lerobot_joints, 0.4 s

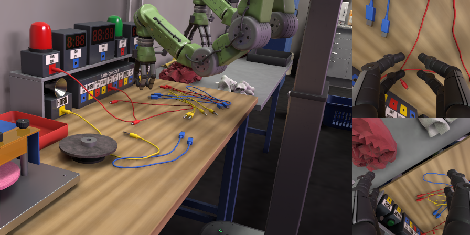R joints 29 -16 92 42 109 161 -70, 442 -400 189, 0 0 -100, -87 50 0, 126, tips 18 -74 147, 18 74 147, -18 74 147, -18 -74 147. L joints -16 0 37 80 108 164 77, 480 75 80, -2 -3 -100, -70 71 0, 23, tips 18 20 147, 18 -20 147, -18 -20 147, -18 20 147. Torso joints 757. Base. Camera -148 1423 461, 32 -89 -32, -93 -37 9
{"right_j1.pos": 29.2, "right_j2.pos": -16.2, "right_j3.pos": 91.6, "right_j4.pos": 41.7, "right_j5.pos": 108.8, "right_j6.pos": 160.5, "right_j7.pos": -70.2, "right_grip.pos": 100, "right_thumb_x.pos": 18.4, "right_thumb_y.pos": -73.8, "right_thumb_z.pos": 146.7, "right_index_x.pos": 18.4, "right_index_y.pos": 73.7, "right_index_z.pos": 146.7, "right_middle_x.pos": -18.4, "right_middle_y.pos": 73.7, "right_middle_z.pos": 146.7, "right_ring_x.pos": -18.4, "right_ring_y.pos": -73.7, "right_ring_z.pos": 146.7, "left_j1.pos": -15.9, "left_j2.pos": 0.4, "left_j3.pos": 37.3, "left_j4.pos": 79.6, "left_j5.pos": 107.9, "left_j6.pos": 163.8, "left_j7.pos": 77.3, "left_grip.pos": 18, "left_thumb_x.pos": 18.4, "left_thumb_y.pos": 19.5, "left_thumb_z.pos": 146.8, "left_index_x.pos": 18.4, "left_index_y.pos": -19.5, "left_index_z.pos": 146.5, "left_middle_x.pos": -18.4, "left_middle_y.pos": -19.7, "left_middle_z.pos": 146.8, "left_ring_x.pos": -18.4, "left_ring_y.pos": 19.6, "left_ring_z.pos": 146.7, "t1.pos": 757.3, "forward.pos": 0.0, "left.pos": 0.0, "turn_left.pos": 0.0}

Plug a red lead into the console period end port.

{"right_j1.pos": 29.2, "right_j2.pos": -16.5, "right_j3.pos": 91.8, "right_j4.pos": 41.8, "right_j5.pos": 108.7, "right_j6.pos": 160.6, "right_j7.pos": -70.4, "right_grip.pos": 100, "right_thumb_x.pos": 18.4, "right_thumb_y.pos": -73.8, "right_thumb_z.pos": 146.7, "right_index_x.pos": 18.4, "right_index_y.pos": 73.6, "right_index_z.pos": 146.7, "right_middle_x.pos": -18.4, "right_middle_y.pos": 73.6, "right_middle_z.pos": 146.7, "right_ring_x.pos": -18.4, "right_ring_y.pos": -73.6, "right_ring_z.pos": 146.7, "left_j1.pos": -9.8, "left_j2.pos": 21.9, "left_j3.pos": 12.4, "left_j4.pos": 78.1, "left_j5.pos": 121.1, "left_j6.pos": 147.8, "left_j7.pos": 106.0, "left_grip.pos": 18, "left_thumb_x.pos": 18.4, "left_thumb_y.pos": 19.6, "left_thumb_z.pos": 146.7, "left_index_x.pos": 18.4, "left_index_y.pos": -19.9, "left_index_z.pos": 146.5, "left_middle_x.pos": -18.4, "left_middle_y.pos": -19.8, "left_middle_z.pos": 146.8, "left_ring_x.pos": -18.4, "left_ring_y.pos": 19.7, "left_ring_z.pos": 146.7, "t1.pos": 757.3, "forward.pos": 0.0, "left.pos": 0.1, "turn_left.pos": 0.0}
